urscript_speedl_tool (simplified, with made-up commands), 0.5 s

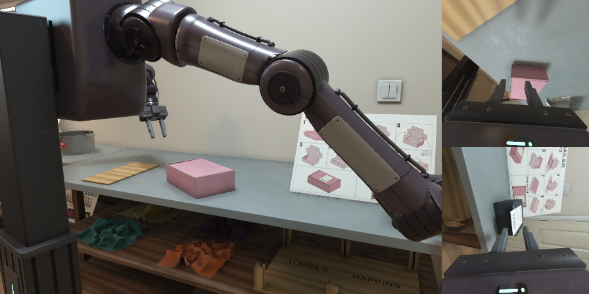R 450 274 707, 42 32 85, 14 -95 29, 32. L -261 203 1341, 27 87 -42, 84 0 54, 40. Base. Camera 378, 0 19 98, 100 2 0

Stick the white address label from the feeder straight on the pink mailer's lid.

right: speedl(in_tool([-0.005, -0.001, 0.100, 0.00, -0.01, 0.01]), a=5)
right: rq_move(180)
left: speedl(in_tool([0.000, 0.001, 0.001, 0.00, 0.00, 0.00]), a=5)
left: rq_move(161)
set_base([0.000, 0.000, 0.000])
